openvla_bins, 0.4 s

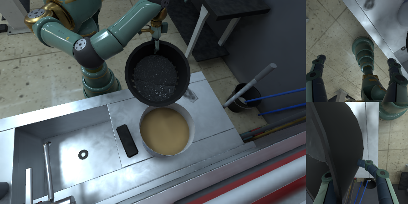R 6 -197 567, -5 58 81, -28 -79 55, 0, tips 0 -5 96, 0 3 96. L 137 -398 542, -9 45 89, -43 78 -44, 83, tips 0 50 96, 0 -49 97. Camera 1558, 9 -45 -89

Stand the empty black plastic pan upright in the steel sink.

122 129 122 130 133 139 0 128 128 128 128 128 128 128 128 128 128 128 128 255 128 128 128 128 128 128
